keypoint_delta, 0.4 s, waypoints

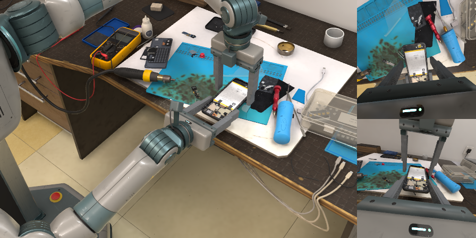R 77 857 859, 61 26 75, 77 0 -63, 76. L 115 843 905, 0 100 0, 78 0 -63, 92. Camera 921, -3 72 69, 100 4 0

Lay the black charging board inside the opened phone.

R500500499505498497496498505 L495481505480499481519499518
